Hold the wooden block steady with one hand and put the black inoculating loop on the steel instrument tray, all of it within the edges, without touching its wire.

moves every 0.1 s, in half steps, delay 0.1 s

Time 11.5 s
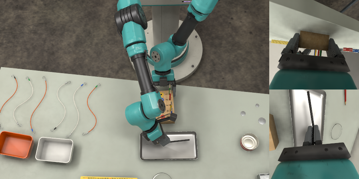C566 R504851341553575461516445418005 L505860398502579438600500503080

hold
hold
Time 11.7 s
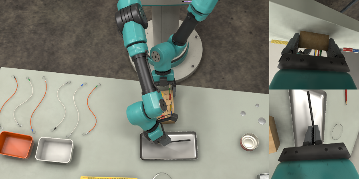C566 R504851341553575460516446418005 L505860398502579438600500503080

R500510500
R499522503502498499500
R499530503
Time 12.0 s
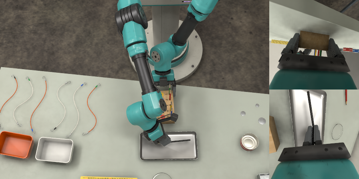C566 R504852341553575460516446418005 L505860398502579438600500503080

R500528500500500500500
R502524499
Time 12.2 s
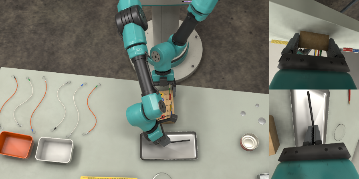C566 R504856341553575461516446417005 L505860398502579438600500503080

R500514500
R500508500
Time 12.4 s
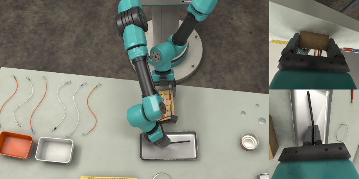C566 R504858341553575461516446417005 L505860398502579438600500503080

hold
hold
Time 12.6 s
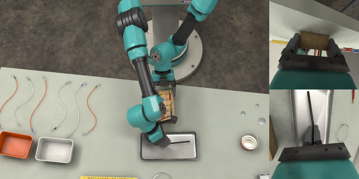C566 R504859341553575461516446417005 L505860398502579438600500503080

hold
R500500500500500500510
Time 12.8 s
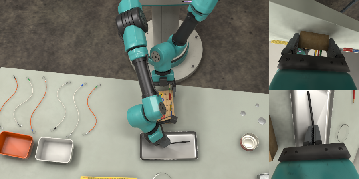C566 R504859341553575461516446417005 L505860398502579438600500503080

R500500500500500500509
hold
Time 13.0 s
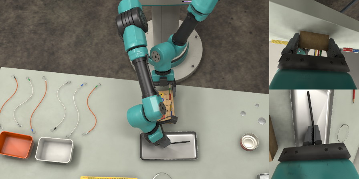C566 R504859341553575461516446417009 L505860398502579438600500503080

hold
R500486500
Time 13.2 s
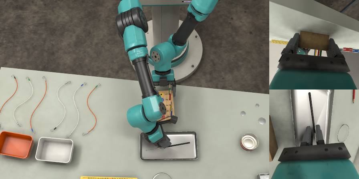C566 R504859341553575461516446417014 L505860398502579438600500503080

R500462500
R500436500
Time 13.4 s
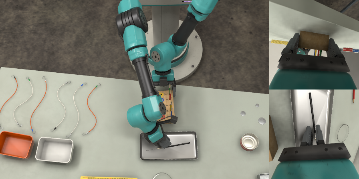C566 R504857341553575461516446417014 L505860398502579438600500503080

R500416500
R500414500
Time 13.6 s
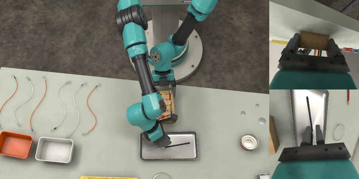C566 R504852341553575461516446417014 L505860398502579438600500503080

R500432500
R500458500
